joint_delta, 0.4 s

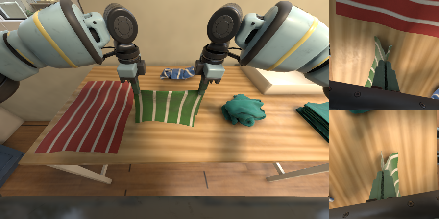R joints 127 31 -83 93 97 -99 -26, 537 -142 973, 0 1 -100, -100 3 0, 2. L joints 129 26 -86 89 97 -98 -28, 541 109 972, 0 1 -100, 100 -4 0, 2. Torso joints 355. Base. Head 0 50. Camera 209 0 1252, 64 0 -77, 0 -100 0

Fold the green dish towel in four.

R520508512504518479589498 L512448512391498476364498 B500500500 E500500
